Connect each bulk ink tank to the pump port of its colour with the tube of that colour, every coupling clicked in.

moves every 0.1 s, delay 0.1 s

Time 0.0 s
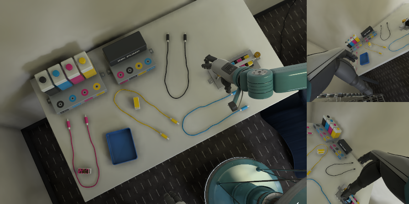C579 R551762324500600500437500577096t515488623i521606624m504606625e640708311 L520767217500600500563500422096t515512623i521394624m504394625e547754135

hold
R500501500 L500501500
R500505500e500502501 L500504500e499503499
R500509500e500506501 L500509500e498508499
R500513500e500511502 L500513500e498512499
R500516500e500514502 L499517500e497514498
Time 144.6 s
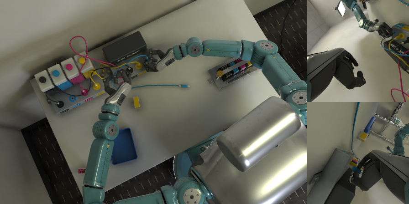C579 R488833364413530538461502408002t520535606i519557607m507546562e609811361 L461783334459526587413517454010t517471606i517435608m507457574e452766211

hold
hold
R502500501501500500500
R504499501502500501500
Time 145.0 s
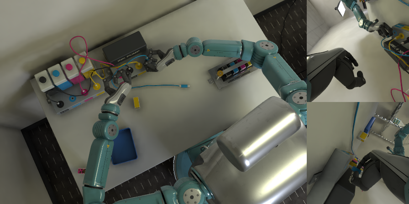C579 R488833364413530538461502408002t519534607i519557607m507546563e609811361 L461783334459526587413517454010t517471606i517435608m507457574e452766211

R503501501502500501500
R502504500
R500505500
R500505500
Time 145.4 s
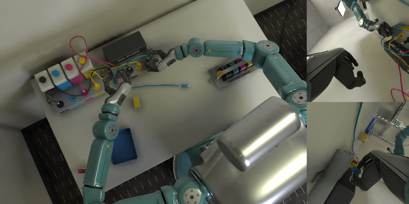C579 R489834364412529539461503408002t519534607i519557607m507546563e610812360 L461783334459526587413517454010t517471606i517435608m507457574e452766211

R501504500
hold
R501502500
R501503500
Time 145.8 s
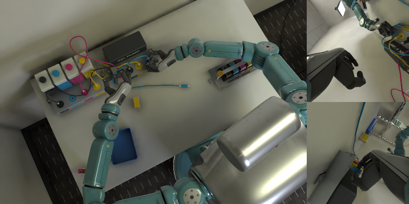C579 R489835364412528539461503408002t519534607i519557607m507546563e610813360 L461783334459526587413517454010t517471606i517435608m507457574e452766211

R501504500
R500506500t501511495i501489494
Rt501513494i502488493
Rt502515492i503486491
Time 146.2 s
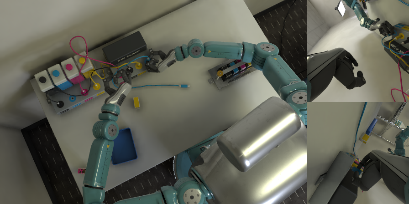C579 R489836364412528539460503408002t518535606i518557607m507546563e610813359 L461783334459526587413517454010t517471606i517435608m507457574e452766211

Rt503516491i504485490
Rt503518490i504483488
Rt504521487i505480485
R501507500499500500500t504524484i506477482
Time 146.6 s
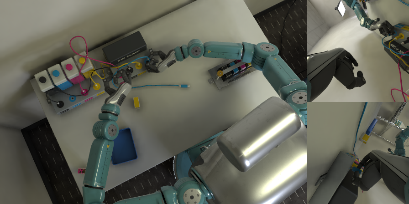C579 R489836364412528539461503408001t518536606i518558607m507546563e610813359 L461783334459526587413517454010t517471606i517435608m507457574e452766211

R501510500t504525484
R501512500498500500500i506476481
R501514499
R502517499499500500500
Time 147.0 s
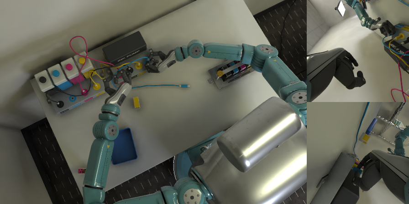C579 R489837364412528538460501408001t516536606i518558608m507546563e610815357 L461783334459526587413517454010t517471606i517435608m507457574e452766211

R502518499t505525483i506476482
R502518499499500499500
hold
hold
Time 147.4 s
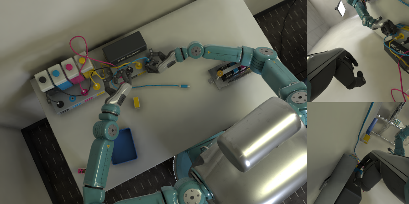C579 R489838364412527538460499408000t514537606i518558608m507546563e610817356 L461783334459526587413517454010t517471606i517435608m507457574e452766211

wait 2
R502508498
R502503498
R502500498
R502497499
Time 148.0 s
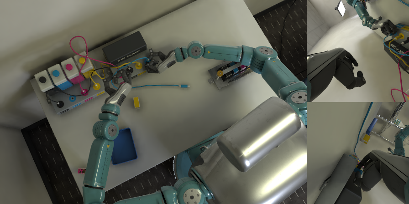C579 R489838364412528538460500408000t515537606i518558608m507546563e610816357 L461783334459526587413517454010t517471606i517435608m507457574e452766211

hold
hold
R500500500500500500500
hold
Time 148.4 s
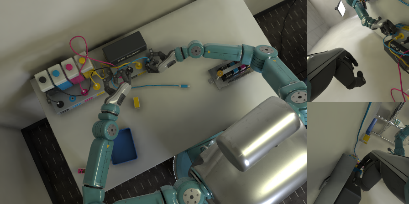C579 R489838364412528538460500408000t516536606i518558608m507546563e610816357 L461783334459526587413517454010t517471606i517435608m507457574e452766211

hold
hold
Rt504522485i505478484 L501497500498501495500
Rt502510495i502490495 L502494501496501489500
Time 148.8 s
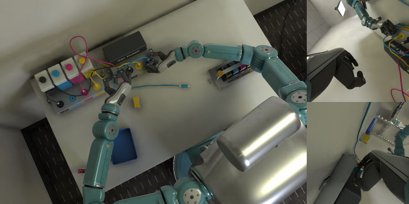C579 R489838364412529538460500408000t516536606i518558608m507546563e610816357 L461783334460528587413519454010t517471606i517435608m507457574e452766211

Rt500499500i500499500 L504494501494501486500
Ri500501500 L506496501494501485500
Rt500498500i500502500 L509499501493501484500
Rt500498500i500502499 L511503502492501484500
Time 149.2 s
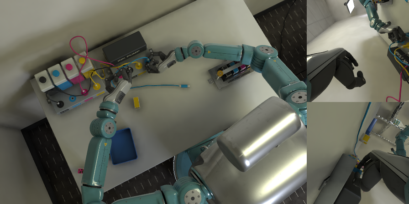C579 R489838364412529538460500408004t515534606i518560609m507546563e610816357 L464782334470544584418534453010t517471606i517435608m507457574e452763212

Rt500496500i499504499 L513506502492500484500
R500500500t501493501i499506499m500499505 L515509502492500483500
Rt502496500m500499506 L516511502491500483500
Ri500502500m500500506 L517513502491500484500
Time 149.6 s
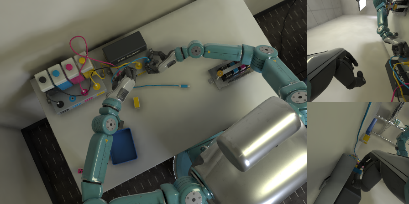C579 R489838364412529538460500408012t516528607i517565608m507545566e610816357 L471786335483561578428546448010t517471606i517435608m507457574e452760216

Rm500500506 L519514502490499484500
R501500500m500499505 L519516502490499484500
R505498498m500499504 L520517503490498485500
R510496495 L521519503489498485500
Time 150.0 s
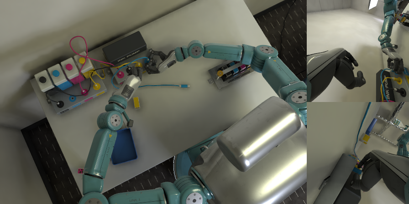C579 R490838364412529538460500408011t517528606i518565608m507544573e611816358 L479793335497574567441553439010t517471606i517435608m507457574e452756221

R516492493m500500501 L522519502489498485500
R519487492 L522521502489498485500
R519478492m500500501 L521522503488497486500
R518470492 L522524503488497486500
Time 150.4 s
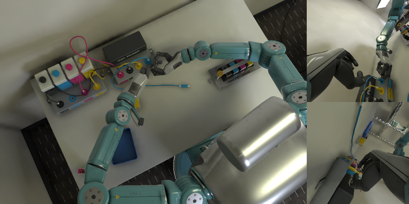C579 R498832361412529538460500408011t517529606i518565608m507544574e620810362 L489802336512584554455553428010t517471606i517435608m507457574e452753228

R520465491 L523524503488497486500
R523462489 L523525503487496487500
R526461487 L522526503487496487500
R527461487 L522527503487496488500
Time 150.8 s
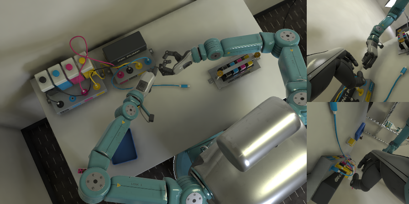C579 R508816356412528538460500408011t517529606i518565608m507544574e629799368 L500813337527588538470545416010t517471606i517435608m507457574e453753239

R527463487 L521527503487495488500
R527465487 L521527503486495488500
R526469488 L521528503486495489500
R522473490 L520528503486495490500
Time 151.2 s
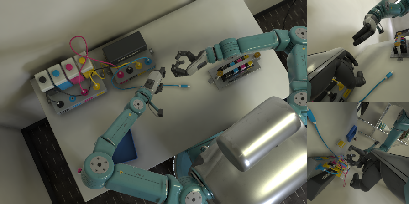C579 R519801350412529538460500408011t517529606i518565608m507544574e639794369 L510825337540589522483531406010t517471606i517435608m507457574e455755250

R513484494 L519528503486494490500
L517528503486494490500
L515527502487494491500
L512524502488495492500
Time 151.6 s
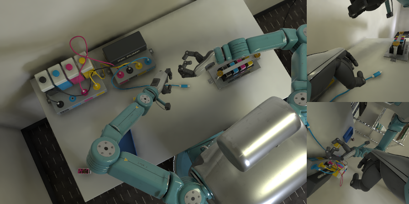C579 R523797349412529538460500408011t517529606i518565608m507544574e642793369 L518837338552585508495512401010t517471606i517435608m507457574e458759261

L508522502490496495500
L506519501493497497500
L503513500496498498500
L501508500498499499500
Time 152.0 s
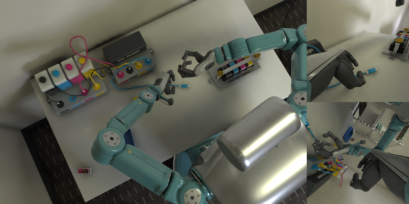C579 R522797349412529538460500408011t517529606i518565608m507544574e642793369 L521845338557582501500501400010t517471606i517435608m507457574e461762267

L501504500
L501502501
L500501501500500500500
L500500500
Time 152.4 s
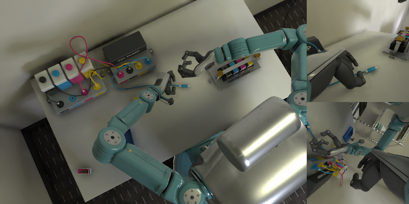C579 R522797349412529538460500408011t517529606i518565608m507544574e642793369 L521846338557582500500500400010t517471606i517435608m507457574e461763267

hold
hold
L509502500
L518505500500501499500
L521508500500502499500
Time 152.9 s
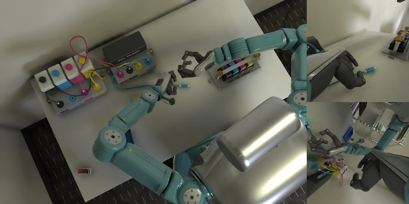C579 R522797349412529538460500408011t517529606i518565608m507544574e642793369 L525847338557582500499500400010t517471606i517435608m507457574e462765269

L518510500500502500500
L514511500
L509511500
L505510500
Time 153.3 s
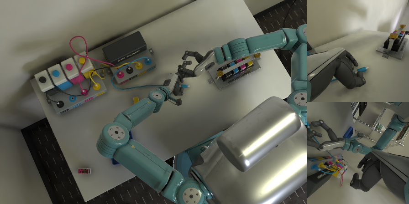C579 R522797349412529538460500408011t517529606i518565608m507544574e642793369 L531852338557582499498500400010t517471606i517435608m507457574e464769272

L502508500
L500505500
hold
hold
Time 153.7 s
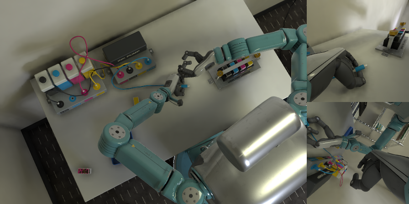C579 R522797349412529538460500408011t517529606i518565608m507544574e642793369 L531854338557582499497500400010t518471606i518435608m507457574e464771272

L500500500t500496500i501505500
L500499500
Lt500496500i501505500
L500499500t500497500i500505500
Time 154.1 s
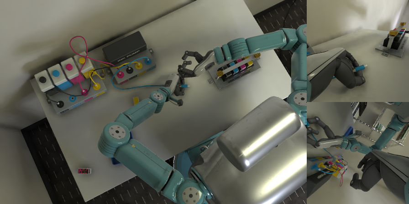C579 R522797349412529538460500408011t517529606i518565608m507544574e642793369 L531854338557582499498500400004t518468607i518440608m507457574e464771272

Li500505500
Lt500499498i500503498
Lt501490495i502511494m500500498
Lt502482490i504517489m500500497
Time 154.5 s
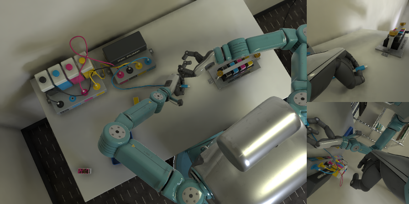C579 R522797349412529538460500408011t517529606i518565608m507544574e642793369 L531853338557582499498500400002t518467606i518443607m507457573e464771272

Lt502481489i504518488m500500497
Lt502481489i504518488m500500497
Lm500500497
Lt502485492i503515491m500500497
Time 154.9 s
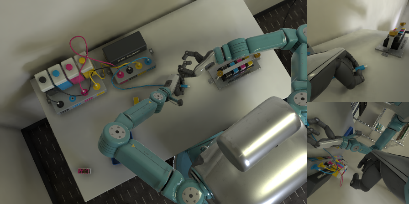C579 R522797349412529538460500408011t517529606i518565608m507544574e642793369 L531853338557582499498500400001t518466606i518443608m507457569e464771272

Lt501489494i502512493m500500497
Lt501492496i502510495m500500497
Lm500500497
Lm500500497
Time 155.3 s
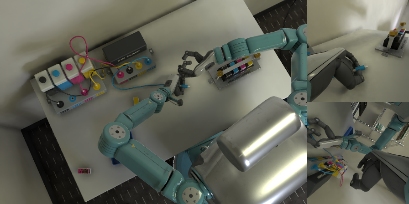C579 R522797349412529538460500408011t517529606i518565608m507544574e642793369 L531853338557582499498500400001t517466606i520443608m507457566e464771272

L499497500
L496484499t501490495i501510494m500499498
L491469498501501501500
L486460498505504503500t502489494i502511493
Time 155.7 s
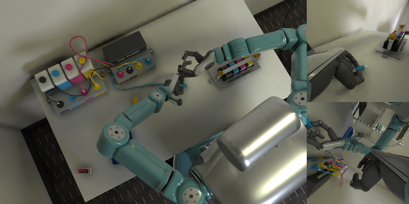C579 R522797349412529538460500408011t517529606i518565608m507544574e642793369 L529847337557582499497501400001t517466606i518443608m507456563e463764271

L482456497508506506500m500499499
L477455496510507507500
L474454496510507507500t501488494i501512493
L471454496510507508500t502486492i501514491
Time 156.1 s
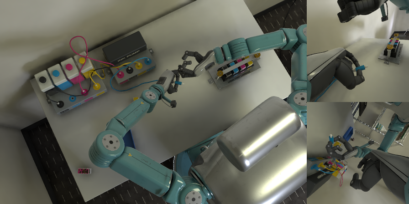C579 R522797349412529538460500408011t517529606i518565608m507544574e642793369 L521830337550586505489512401002t518466606i520443608m507455562e461753264

L470455495510507508500t502484491i501515490
L468456495510507508500t502482489i502517488e497478466
L466458495509506509500t503481489i503518488e498483467
L464460495509506510500e498487467
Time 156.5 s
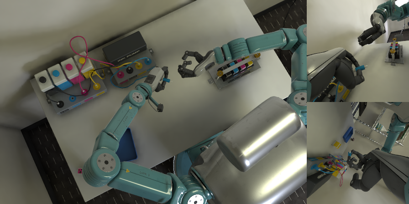C579 R522797349412529538460500408011t517529606i518565608m507544574e642793369 L505809335539591515475526407001t518466606i519443608m507455562e459738246

L463461495510506510500i504518487e499489468
L461462494511506510500e498496470
L459465494511506511500e495505471
L456469494511506512500e492515473
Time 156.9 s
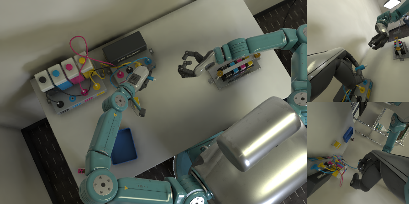C579 R522797349412529538460500408011t517529606i518565608m507544574e642793369 L488792333527592527462536415001t518466606i518443608m507455562e458737232

L454473493511505513500e491521476
L452479492510505513500e493519482
L452484493511505514500e495516486
L453491493511505515500
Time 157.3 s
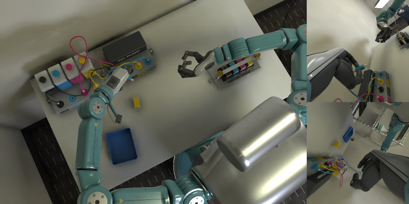C579 R522797349412529538460500408011t517529606i518565608m507544574e642793369 L467783330511591541448540425001t518466606i518443608m507455562e454745224

L453496493510505515500
L453503493510505515500
L454509494510505516500
L456516494510504517500
